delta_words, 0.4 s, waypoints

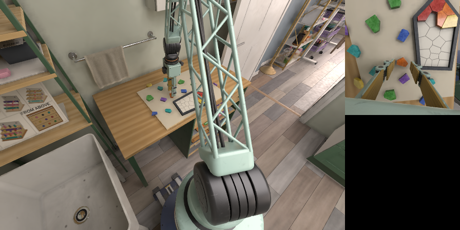R -5 717 821, 0 100 0, 36 0 -93, 60. Base. Camera 784, 0 77 63, 100 0 0

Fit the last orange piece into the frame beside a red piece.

R down 22 near 1 cw 1 B500500500
